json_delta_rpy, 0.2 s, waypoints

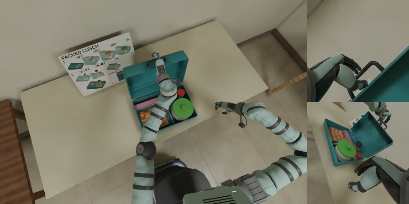R 440 -356 952, -1 0 -100, 86 51 -1, 30, tips 13 18 105, 17 60 106, 3 61 106. L 790 -85 1097, 82 0 -58, -58 0 -82, 30, tips 13 -18 104, 17 -61 105, 3 -61 105. Base. Camera 358 129 1823, 28 -16 -95, -35 -93 5

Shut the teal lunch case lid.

{"right": {"position": {"x": -0.1, "y": -0.1, "z": -0.4}, "rotation": {"roll": 0.0, "pitch": 0.1, "yaw": 0.0}, "thumb": {"thumb_x": 0.0, "thumb_y": -0.7, "thumb_z": -0.2}}, "left": {"position": {"x": 0.0, "y": -0.3, "z": -0.1}, "grip": 0.31, "thumb": {"thumb_x": 0.0, "thumb_y": -4.0, "thumb_z": 0.0}, "index": {"index_x": 0.0, "index_y": 4.0, "index_z": 0.0}, "middle": {"middle_x": 0.0, "middle_y": 5.0, "middle_z": 0.0}}, "base": {"forward": 0.0, "left": -0.2, "turn_left": 0.0}}
